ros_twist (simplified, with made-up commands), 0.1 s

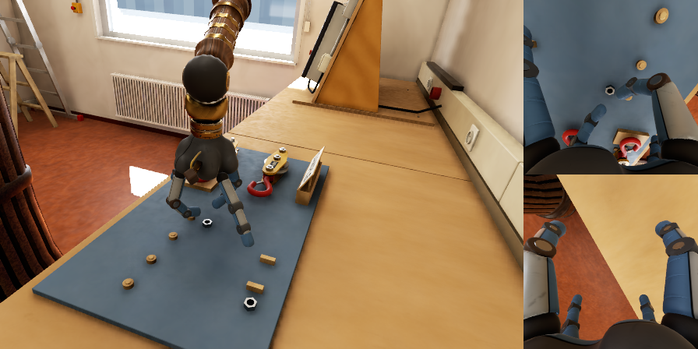R 353 -670 1252, 1 -1 -100, 17 -99 1, 195, tips 0 -110 179, 109 0 179, 0 109 179, -109 0 179. L 598 -44 1012, 0 1 -100, -66 -75 0, 31, tips 0 25 163, 146 0 157, 0 -25 162, -146 0 158. Base. Camera 771 -603 1416, -9 88 -47, 99 15 8

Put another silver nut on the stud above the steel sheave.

right_twist: {linear: {x: 0.001, y: -0.003, z: -0.002}, angular: {x: 0.00, y: 0.00, z: 0.00}}
right_gripper: {position: 0.195}
right_thumb: {thumb_x: 0.000, thumb_y: 0.000, thumb_z: 0.000}
right_index: {index_x: 0.000, index_y: 0.000, index_z: 0.000}
right_middle: {middle_x: 0.000, middle_y: 0.000, middle_z: 0.000}
right_ring: {ring_x: 0.000, ring_y: 0.000, ring_z: 0.000}
left_twist: {linear: {x: -0.001, y: -0.001, z: -0.071}, angular: {x: 0.00, y: 0.00, z: 0.00}}
left_gripper: {position: 0.031}
left_thumb: {thumb_x: 0.000, thumb_y: 0.000, thumb_z: 0.000}
left_index: {index_x: 0.000, index_y: 0.000, index_z: 0.000}
left_middle: {middle_x: 0.000, middle_y: 0.000, middle_z: 0.000}
left_ring: {ring_x: 0.000, ring_y: 0.000, ring_z: 0.000}
cmd_vel: {linear: {x: 0.000, y: 0.000}, angular: {z: 0.00}}
